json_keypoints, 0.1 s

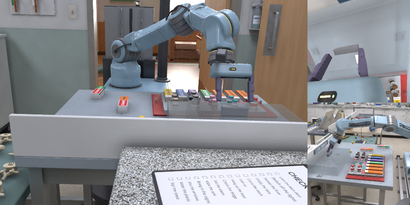R 744 321 976, 44 0 -90, 0 -100 0, 72. Base. Camera 1495 142 1189, -95 0 -30, -1 100 3
{"arm": {"points": [691.1, 321.1, 1083.4, 743.7, 367.4, 975.7, 743.9, 275.5, 975.4]}, "base": [0.0, 0.0, 0.000]}

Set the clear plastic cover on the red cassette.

{"arm": {"points": [692.0, 322.1, 1078.4, 744.6, 368.5, 970.7, 744.9, 276.5, 970.4]}, "base": [0.0, -0.2, 0.000]}
